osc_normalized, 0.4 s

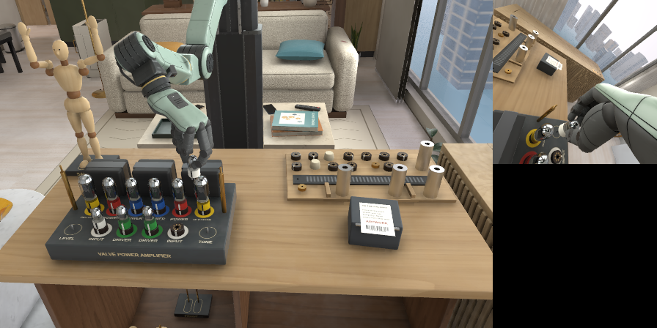R 760 -8 243, 9 -4 -100, 47 88 1, 16, tips 20 40 148, 31 75 150, 8 75 149, -14 52 67. Base. Camera 1511 185 703, -84 -7 -53, -6 100 -4

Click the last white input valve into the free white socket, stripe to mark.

[0.225, -0.198, -0.078, -0.026, -0.039, 0.229, 0.98, 0.000, 0.000, 0.000, 0.000, 0.000, 0.000, 0.000, 0.000, 0.000, 0.000, 0.000, 0.000, 0.000, 0.000, 0.000]
